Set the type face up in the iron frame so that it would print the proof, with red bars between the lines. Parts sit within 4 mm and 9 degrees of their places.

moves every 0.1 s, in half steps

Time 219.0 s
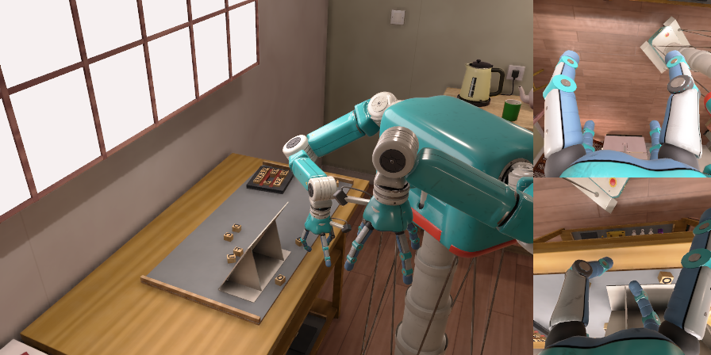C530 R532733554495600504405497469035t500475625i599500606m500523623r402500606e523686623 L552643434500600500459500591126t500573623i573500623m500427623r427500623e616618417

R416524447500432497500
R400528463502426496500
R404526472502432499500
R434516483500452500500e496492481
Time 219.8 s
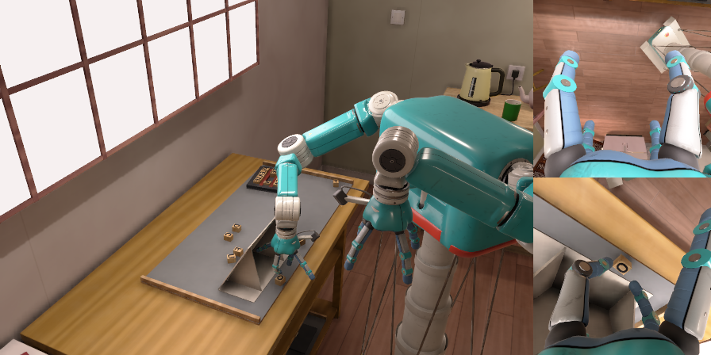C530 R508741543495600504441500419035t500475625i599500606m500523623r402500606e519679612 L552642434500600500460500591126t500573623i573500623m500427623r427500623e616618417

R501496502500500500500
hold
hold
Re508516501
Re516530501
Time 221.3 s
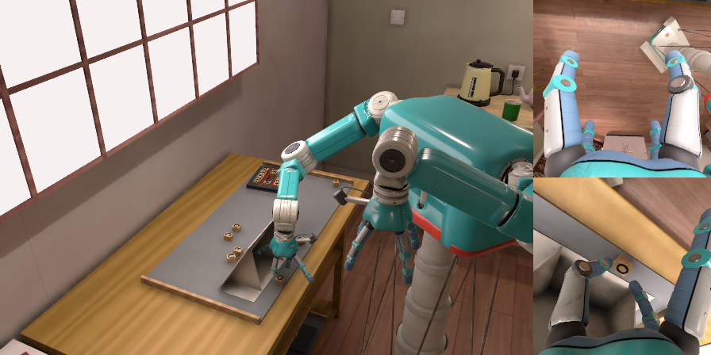C530 R506745543495600504442500418035t500475625i599500606m500523623r402500606e522685612 L552642434500600501459500591126t500573623i573500623m500427623r427500623e616618417

R493532500
R498524501
R501514502
R501506502
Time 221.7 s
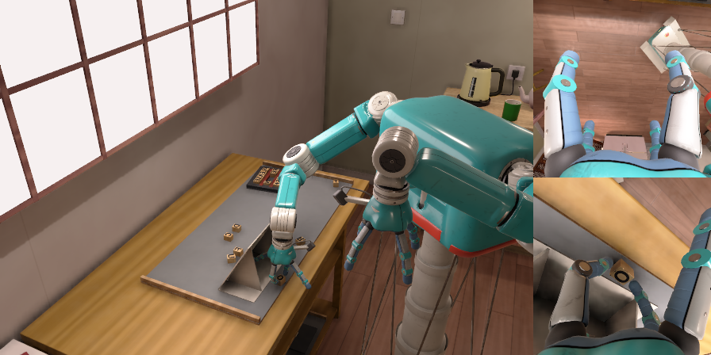C530 R505751543495600504443500418035t500475625i599500606m500523623r402500606e524687611 L552642434500600501459500591126t500573623i573500623m500427623r427500623e616618417

R500502500
hold
hold
hold
Rt500506499m500494500
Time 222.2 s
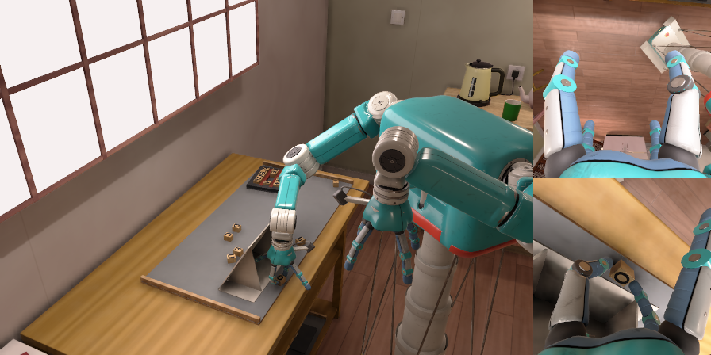C530 R505751543495600504443500418034t500475625i599500606m500523623r402500606e524688611 L552642434500600501459500591126t500573623i573500623m500427623r427500623e616618417

Rt500506498
Rt500506498
hold
Rt500503499m500497499
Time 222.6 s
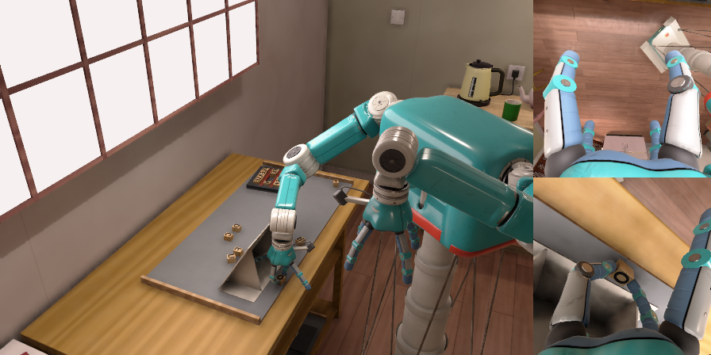C530 R505751543495600504443500418025t500480624i599500606m500519624r402500606e524688611 L552642434500600501459500591126t500573623i573500623m500427623r427500623e616618417

Rt500504499m500495499
Rt500505498m500494498
Rt500505497m500492497
Rm500491496
Rt500505497m500490496
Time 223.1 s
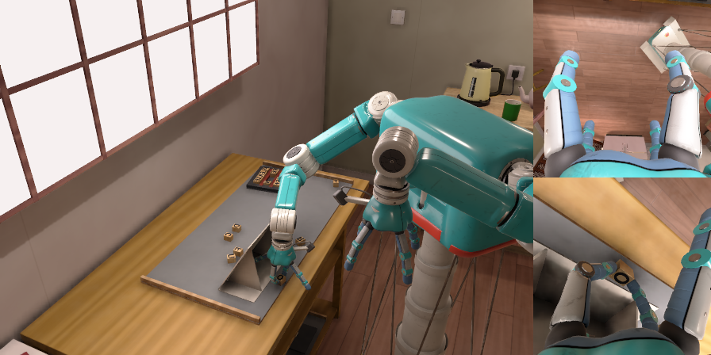C530 R505751543495600504443500418023t500482623i599500606m500518624r402500606e524688611 L552642434500600501460500591126t500573623i573500623m500427623r427500623e616618417

hold
hold
R503488500
R503478500
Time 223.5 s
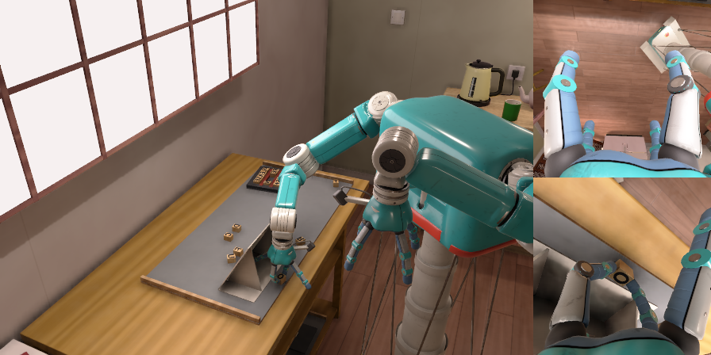C530 R505750543495600503443500418023t500481623i599500606m500517624r402500606e524687611 L552642434500600501460500591126t500573623i573500623m500427623r427500623e616618417

R507478503
R516480506
R546480514500498500500
R579480522
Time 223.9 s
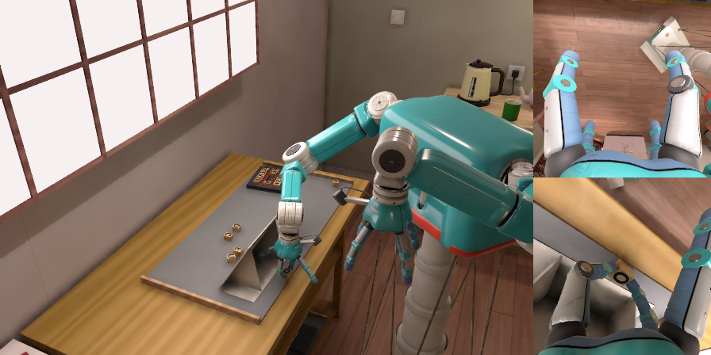C530 R512746545495600503444500417023t500481623i599500606m500517624r402500606e523687613 L552643434501600501459500591126t500573623i573500623m500427623r427500623e616618417

R606478528500496500500
R616476536500500500500
R599478550500514500500
R567480568501532502500
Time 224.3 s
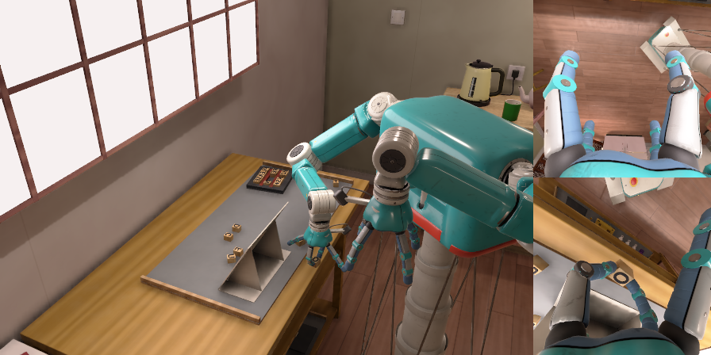C530 R534741554495600503439499421023t500481623i599500606m500517624r402500606e527692622 L552642434500600501459500591126t500573623i573500623m500427623r427500623e616618417

R523486589501558502500
R487494610500582503500
R469496620498592504500
R464496623499596506500
